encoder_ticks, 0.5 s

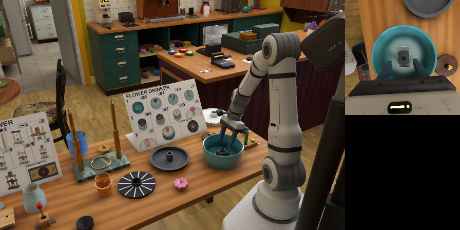R joints 36 14 130 24 43 -126, 389 -154 94, 9 26 -96, 95 -32 0, 59. Torso joints 394. Base. Camera -173 786 818, 61 -63 -48, -73 -69 -1
2457,2211,3527,2316,2543,617,59,394,0,0,2048

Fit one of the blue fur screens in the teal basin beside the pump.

2613,2182,3523,2181,2553,596,62,394,0,0,2048
